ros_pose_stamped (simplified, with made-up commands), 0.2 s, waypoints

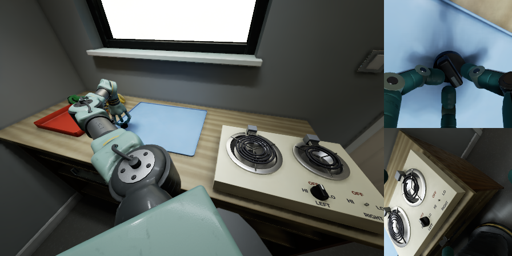R 642 -246 1308, 45 50 -74, -49 -55 -67, 142, tips 0 -82 146, 71 41 146, -71 41 146. L -50 852 1027, -1 10 -100, -23 97 10, 20, tips 0 26 147, 13 -6 141, -12 -6 141. Base. Head 64 40. Camera 61 73 1526, 33 69 -64, 90 -44 0
right_pose: {position: {x: 0.6423, y: -0.2459, z: 1.3080}, orientation: {x: -0.871, y: 0.332, z: -0.128, w: 0.338}}
right_gripper: {position: 0.1421}
right_thumb: {thumb_x: 0.0000, thumb_y: -0.0818, thumb_z: 0.1463}
right_index: {index_x: 0.0711, index_y: 0.0409, index_z: 0.1463}
right_middle: {middle_x: -0.0710, middle_y: 0.0409, middle_z: 0.1462}
left_pose: {position: {x: -0.0503, y: 0.8521, z: 1.0269}, orientation: {x: 0.118, y: -0.992, z: -0.048, w: 0.001}}
left_gripper: {position: 0.0196}
left_thumb: {thumb_x: 0.0000, thumb_y: 0.0257, thumb_z: 0.1468}
left_index: {index_x: 0.0126, index_y: -0.0059, index_z: 0.1408}
left_middle: {middle_x: -0.0123, middle_y: -0.0061, middle_z: 0.1410}
base: {forward: 0.0000, left: 0.0000, turn_left: 0.000}
head: {pan: 1.116, tilt: 0.698}

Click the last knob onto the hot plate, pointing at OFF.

right_pose: {position: {x: 0.6426, y: -0.2437, z: 1.3086}, orientation: {x: -0.872, y: 0.332, z: -0.128, w: 0.337}}
right_thumb: {thumb_x: 0.0000, thumb_y: -0.0817, thumb_z: 0.1463}
right_index: {index_x: 0.0711, index_y: 0.0408, index_z: 0.1459}
right_middle: {middle_x: -0.0710, middle_y: 0.0407, middle_z: 0.1462}
left_pose: {position: {x: -0.0518, y: 0.8526, z: 1.0263}, orientation: {x: 0.116, y: -0.992, z: -0.047, w: -0.002}}
left_gripper: {position: 0.0704}
left_thumb: {thumb_x: 0.0000, thumb_y: 0.0298, thumb_z: 0.1468}
left_index: {index_x: 0.0435, index_y: -0.0277, index_z: 0.1495}
left_middle: {middle_x: -0.0434, middle_y: -0.0265, middle_z: 0.1498}
base: {forward: -0.0003, left: 0.0004, turn_left: 0.000}
head: {pan: 1.104, tilt: 0.698}
